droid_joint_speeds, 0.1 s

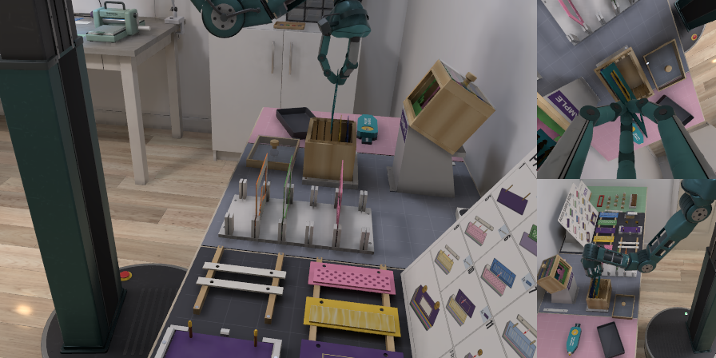R joints -4 29 93 -40 -107 -124, 529 -38 228, -4 0 -100, -34 94 2, 0, tips 0 -7 152, 8 5 152, -5 3 153. Torso joints 779. Base. Camera 331 -1049 535, 4 87 -49, 100 -3 3

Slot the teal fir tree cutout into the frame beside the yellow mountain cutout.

[-0.01, -0.06, 0.02, 0.00, 0.04, 0.10, 0.92, 0.000, 0.000, 0.000, 0.000, 0.000, 0.000, 0.000, 0.000, 0.000, 0.000, 0.000, 0.000, 0.00]
